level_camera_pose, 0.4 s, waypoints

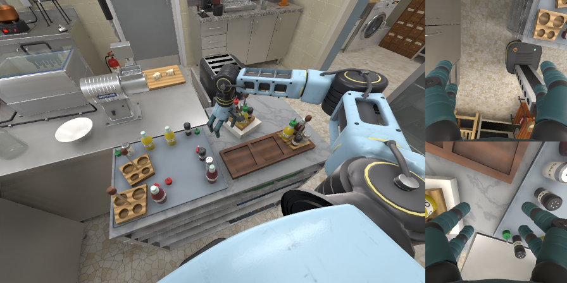R 40 475 444, -2 100 4, -74 1 -68, 66, tips 19 -41 131, 19 41 131, -19 41 131, -19 -41 131. L -463 257 9, 0 100 0, 87 0 50, 112, tips 19 66 131, 19 -66 131, -19 -66 131, -19 66 131. Base. Head -30 52. Camera 613, 0 79 61, 100 0 0
R510619361498600504426501432066t500500500i500500500m500500500r500500500 L384564252500600500587500550112t500500500i500500500m500500500r500500500 B500500500 E500500

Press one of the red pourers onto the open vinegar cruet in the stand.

R484632357500600500410500456066i500501500
